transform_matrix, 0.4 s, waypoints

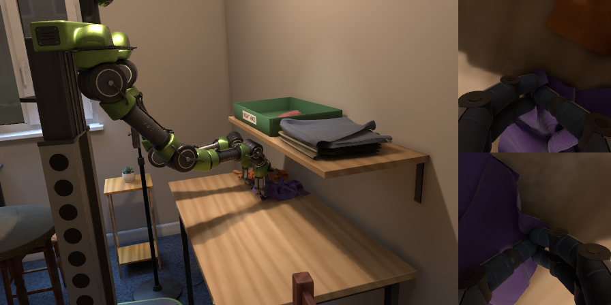R 639 130 31, 3 1 -100, -69 -72 -3, 0, tips 0 -7 146, 12 4 147, -12 3 147. L 610 271 30, 2 0 -100, 93 37 2, 0, tips 0 8 145, 12 -4 147, -12 -6 147. Base. Camera 321 -1433 670, 11 96 -27, 99 -13 -6
right matrix: 0.720 -0.693 0.032 0.639 -0.694 -0.720 0.006 0.130 0.019 -0.026 -0.999 0.031; gripper: 0.000; thumb: 0.000 -0.007 0.146; index: 0.012 0.004 0.147; middle: -0.012 0.003 0.147
left matrix: -0.374 0.927 0.024 0.610 0.928 0.374 0.002 0.271 -0.007 0.024 -1.000 0.030; gripper: 0.000; thumb: 0.000 0.008 0.145; index: 0.012 -0.004 0.147; middle: -0.012 -0.006 0.147
base: 0.000 0.000 0.000

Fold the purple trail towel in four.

right matrix: 0.717 -0.690 0.094 0.619 -0.694 -0.719 0.015 0.113 0.057 -0.076 -0.995 0.046; thumb: 0.000 0.006 0.139; index: 0.012 -0.007 0.141; middle: -0.012 -0.009 0.141
left matrix: -0.373 0.923 0.091 0.591 0.928 0.373 0.013 0.268 -0.022 0.090 -0.996 0.045; thumb: 0.000 -0.006 0.139; index: 0.012 0.007 0.142; middle: -0.012 0.006 0.141
